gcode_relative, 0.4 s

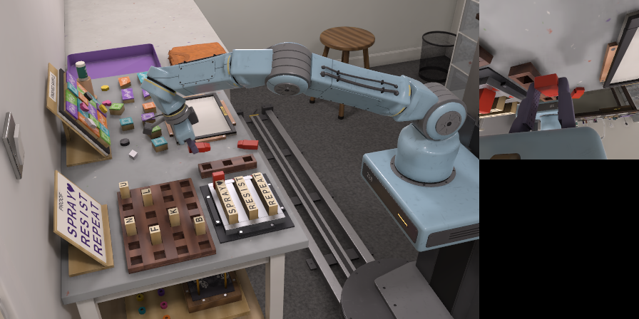R 645 -195 45, -33 1 -95, -2 -100 0, 27. Base. Camera 780 939 794, -18 -79 -58, -97 25 -3

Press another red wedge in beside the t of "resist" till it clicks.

G91 G1 X-11.3 Y23.5 Z12.7 A0.2 B-16.2 C18.0 S0.0
